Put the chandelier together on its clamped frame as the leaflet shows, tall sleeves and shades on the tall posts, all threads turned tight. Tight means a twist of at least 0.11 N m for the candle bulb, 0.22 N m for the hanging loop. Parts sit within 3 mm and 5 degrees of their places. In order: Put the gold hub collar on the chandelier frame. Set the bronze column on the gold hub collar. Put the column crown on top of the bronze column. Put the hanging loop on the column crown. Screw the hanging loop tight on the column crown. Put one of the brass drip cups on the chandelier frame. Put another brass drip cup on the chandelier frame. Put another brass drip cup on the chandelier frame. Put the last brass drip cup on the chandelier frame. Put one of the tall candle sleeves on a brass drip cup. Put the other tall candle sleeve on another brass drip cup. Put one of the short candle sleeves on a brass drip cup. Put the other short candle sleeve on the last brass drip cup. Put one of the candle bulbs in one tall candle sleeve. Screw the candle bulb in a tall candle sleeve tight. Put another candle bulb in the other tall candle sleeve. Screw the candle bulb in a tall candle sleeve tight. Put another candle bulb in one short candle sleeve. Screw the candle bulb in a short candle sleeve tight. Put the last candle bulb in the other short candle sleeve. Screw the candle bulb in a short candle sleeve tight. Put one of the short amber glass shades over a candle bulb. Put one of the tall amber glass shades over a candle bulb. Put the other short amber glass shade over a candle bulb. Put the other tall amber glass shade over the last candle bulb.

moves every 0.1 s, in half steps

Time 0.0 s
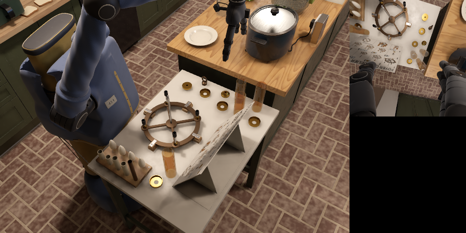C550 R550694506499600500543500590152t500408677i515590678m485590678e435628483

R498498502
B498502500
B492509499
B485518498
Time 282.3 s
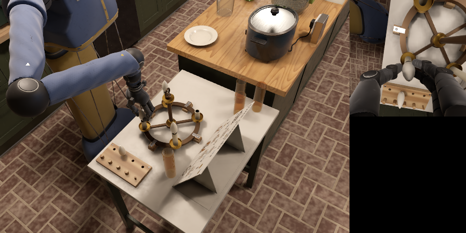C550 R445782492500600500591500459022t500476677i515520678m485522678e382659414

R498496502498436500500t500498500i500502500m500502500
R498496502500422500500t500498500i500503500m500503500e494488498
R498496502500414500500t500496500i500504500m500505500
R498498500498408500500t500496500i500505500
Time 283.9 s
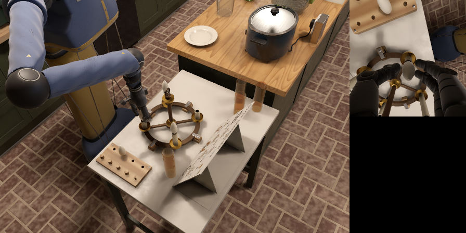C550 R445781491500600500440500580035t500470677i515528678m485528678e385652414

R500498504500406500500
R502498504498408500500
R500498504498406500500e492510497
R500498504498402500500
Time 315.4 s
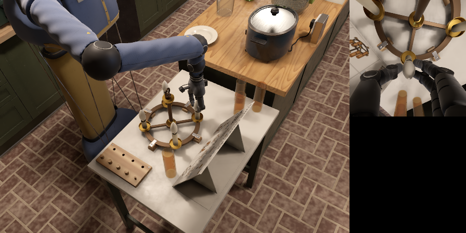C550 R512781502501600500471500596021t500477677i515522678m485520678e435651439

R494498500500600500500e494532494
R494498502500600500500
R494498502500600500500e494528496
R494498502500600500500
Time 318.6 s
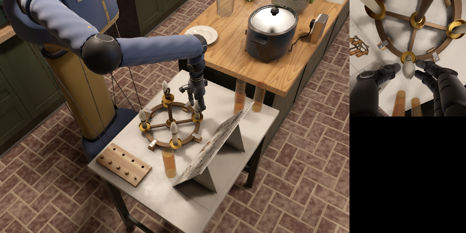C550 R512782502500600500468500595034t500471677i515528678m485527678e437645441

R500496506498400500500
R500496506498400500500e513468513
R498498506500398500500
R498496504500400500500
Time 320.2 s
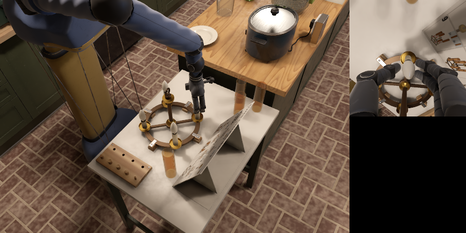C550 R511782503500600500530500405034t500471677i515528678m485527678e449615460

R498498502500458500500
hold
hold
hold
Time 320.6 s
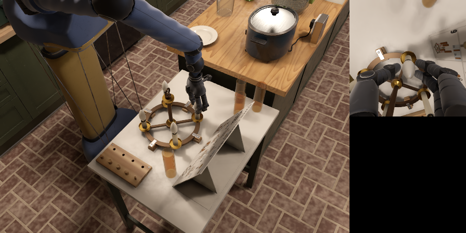C550 R511782503500600500547500412034t500471677i515528678m485527678e450613461

R500496504500506500500t500505500i500496500m500495500
R500496504500512500500e495520486
R498496504500518500500t500505500i500496500m500495500
R498498502500528500500t500505500i500496500m500495500
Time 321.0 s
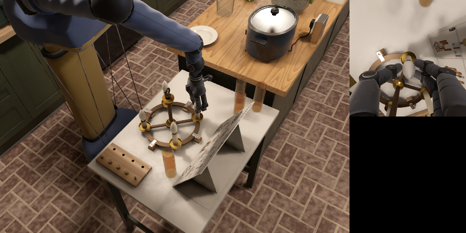C550 R511782503500600500540500408025t500476677i515524678m485523678e449615459

R500498504500556500500t500501500i500496500m500495500
R500500504500586500500i500501500m500495500
R500500504500600500500t500504498i500499499m500498499
R500500504500604500500t500508498i500496499m500497499
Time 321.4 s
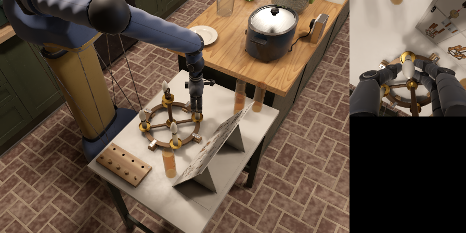C550 R511782503500600500487500401023t500476677i515524678m485520678e446622454

R502498502500604498500t500511497i500493498m500495498e488542477
R502498502500604498500
R502498500500604500500t500509497m500495498
R502498500500604500500e489540481
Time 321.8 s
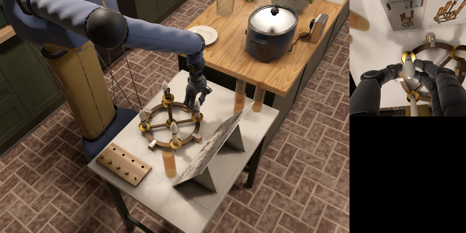C550 R512782504500600500422500437021t500478677i515523678m485519678e443630449

R502498500500604500500
R500498500500606500500
R500498498500606500500e484540479
R498498498500604498500
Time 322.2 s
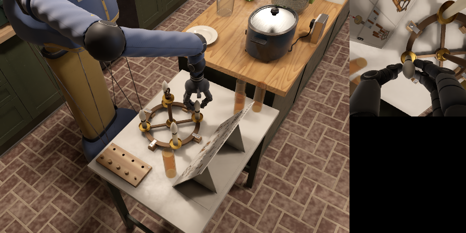C550 R512782503500600500400500509021t500478677i515523678m485519678e440638445

R498498498500604500500
R496498498500602500500e487536485
R496498498500602500500
R496498498500602500500
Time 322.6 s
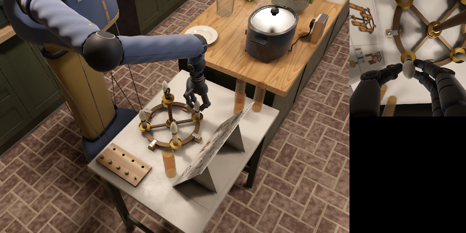C550 R512782503500600500434500575021t500478677i515523678m485519678e438645441

R494498498500602500500
R494498500500600500500e491530491
R494498500500600500500
R494498502500600500500
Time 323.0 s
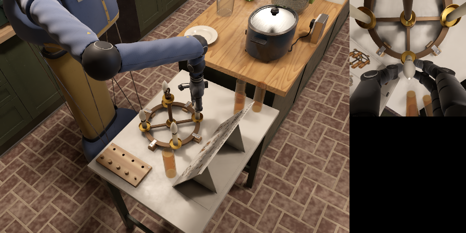C550 R512782502500600500501500600021t500478677i515523678m485520678e435652439

R492498503500600500500e489530493
R492498505500598500500e492526495
R494498504500598500500e494528496
R494498504500600500500
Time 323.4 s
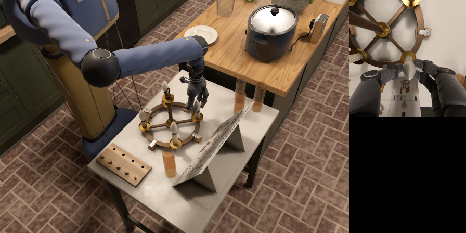C550 R511782502500600500567500574021t500479676i515524678m485520678e433658438

R494498506500600500500e492532497
R494498506500598500500
R496498506500598500500e492526497
R497498508502600500500
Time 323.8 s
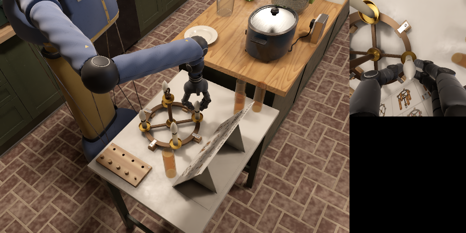C550 R511782502500600500598500519021t500479676i515524678m485520678e431664437

R499498508500596500500e496526500
R498498506500568500500e498516500
hold
R500498504500506500500
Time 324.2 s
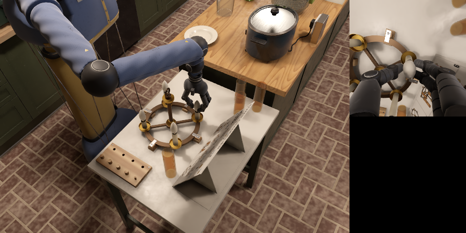C550 R511782502500600500593500463021t500479676i515524678m485520678e431667437

hold
hold
R500496504500494500500t500506498e504490502
R500496504500484500500t500502499i500497499m500498499e506472502
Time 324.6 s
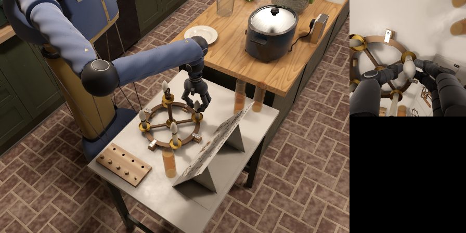C550 R511782502500600500593500464021t500479676i515524678m485520678e431666437

R500496502500458500500t500499500i500501500m500501500e512460505
R500496502498434500500t500499500i500502500m500502500
R498496502498420500500t500497500i500503500m500504500
R500496502500410500500t500496500i500504500m500505500e504476502
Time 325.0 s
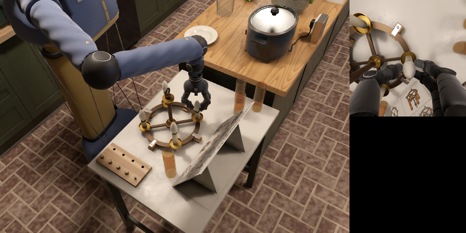C550 R511782502500600499600500505025t500476677i515526678m485522678e433659438

R500496500500402500500t500494500i500504500m500506500
R502496500500400500500t500496500i500501500
R500496500498398500500e510472505
R500498502498402500500
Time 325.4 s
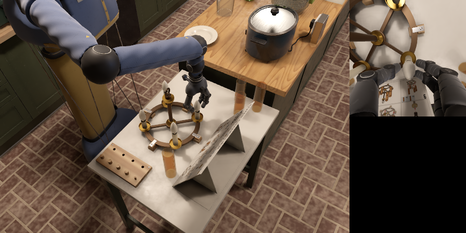C550 R511782502500600500578500563035t500471677i515529678m485528678e435653439

R502496502498408500500
R502498502500412502500
R502498502500408502500
R500498504500404500500
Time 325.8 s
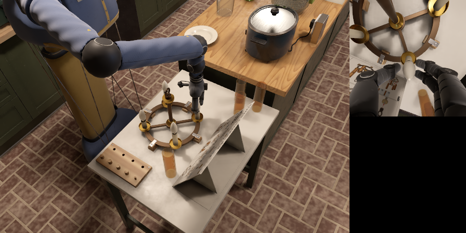C550 R512782502500600500512500599035t500471677i515528678m485528678e437648441

R500496504498400500500
R500496504498398500500
R502496506500398500500
R500498504500398500500e511470511
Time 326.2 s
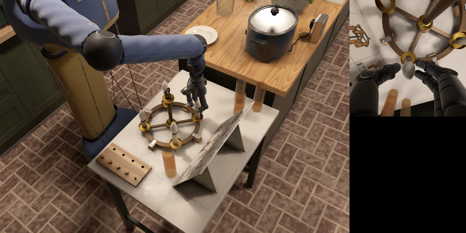C550 R512782502500600500450500587035t500471677i515528678m485528678e438643442

R498498504498398500500
R500496504498400500500
R498498506500400500500e513468517
R498498506500398500500
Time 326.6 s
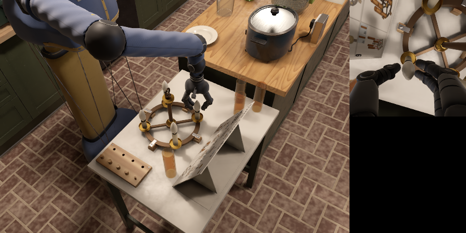C550 R512783503500600500402500521035t500471677i515528678m485528678e442635446

R498496504498396500500
R496496502498394500500e516464523
R496496504500394500500
R498496504500408500500
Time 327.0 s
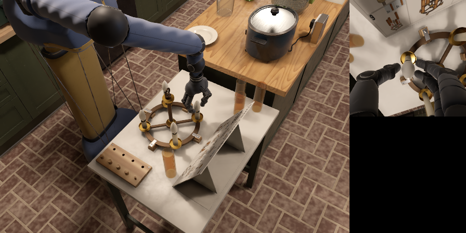C550 R512783503500600500410500456035t500471677i515528678m485528678e445627451

R498496504500446500500
R498498502500482500500
hold
hold
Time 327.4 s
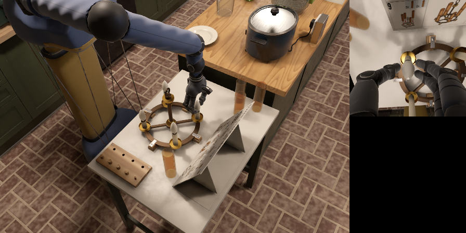C550 R512782503500600500430500428035t500471677i515528678m485528678e445625452

R500496504500506500500t500505500i500496500m500495500
R500496504500512500500e495526488
R500498504500518500500t500505500i500496500m500495500e488540479
R498498500500528500500t500505500i500496500m500495500
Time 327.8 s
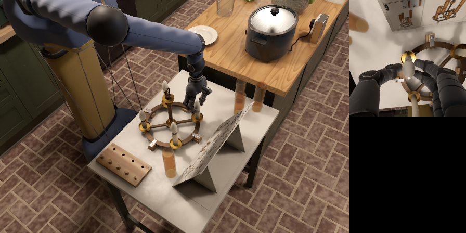C550 R512782503500600500426500432027t500475677i515525678m485524678e444628450

R498498500500558500500t500500499i500496500m500495500
R500496502500586500500t500499500i500501500m500495500
R500500500500602500500t500503499i500499500m500499500
R502498500500604500500t500508498i500497499m500497499
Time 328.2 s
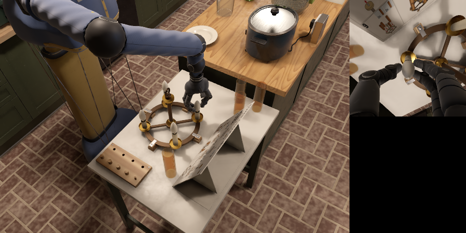C550 R512782503500600500404500474024t500475677i515523678m485520678e441636445

R500498500500604500500t500513496i500492498m500494498e489538485
R498498500500604500500t500514496i500491498m500492497
R498498500500604500500
R498498500500604500500m500491497e491538491
